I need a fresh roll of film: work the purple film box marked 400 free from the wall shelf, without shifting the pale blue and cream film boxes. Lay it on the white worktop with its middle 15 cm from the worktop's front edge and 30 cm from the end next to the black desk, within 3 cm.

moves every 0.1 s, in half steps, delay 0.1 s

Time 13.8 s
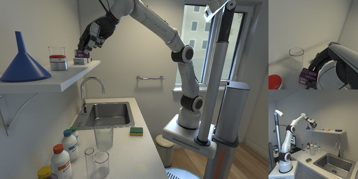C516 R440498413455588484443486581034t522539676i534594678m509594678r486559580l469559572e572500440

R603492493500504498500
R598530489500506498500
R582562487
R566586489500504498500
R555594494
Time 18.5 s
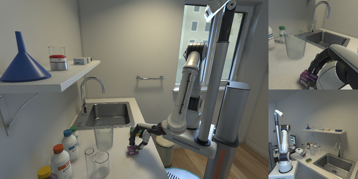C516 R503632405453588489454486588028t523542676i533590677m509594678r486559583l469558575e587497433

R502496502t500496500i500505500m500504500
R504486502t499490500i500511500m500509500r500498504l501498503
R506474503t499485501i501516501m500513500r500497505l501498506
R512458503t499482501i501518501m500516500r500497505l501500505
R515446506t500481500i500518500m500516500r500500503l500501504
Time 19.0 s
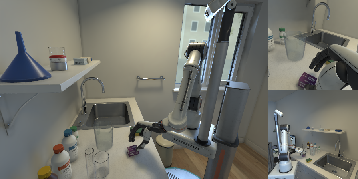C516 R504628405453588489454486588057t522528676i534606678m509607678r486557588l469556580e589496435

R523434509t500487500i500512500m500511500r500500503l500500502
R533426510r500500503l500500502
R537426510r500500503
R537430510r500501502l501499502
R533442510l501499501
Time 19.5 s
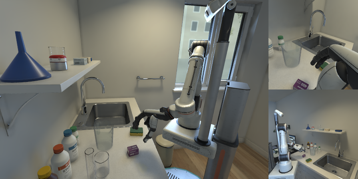C516 R512609407453588489454486588088t521512677i534621678m509621678r486556593l469556583e601492452

R527454507l501499501
R515474506r500500501
hold
hold
hold
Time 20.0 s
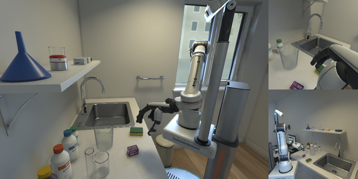C516 R517601408453588489454486588088t521512677i534621678m509621678r486557594l470555585e607493463

hold
R502498502
hold
hold
hold
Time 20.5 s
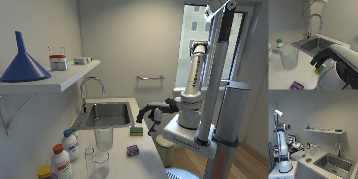C516 R517601408453588489454486588088t521512677i534621678m509621678r486557594l470555585e607493462

hold
hold
hold
hold
hold
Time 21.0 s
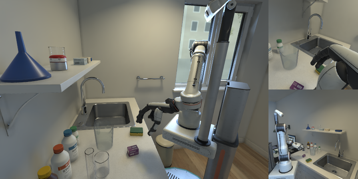C516 R517601408453588489454486588088t521512677i534621678m509621678r486557594l470555585e607493462

done
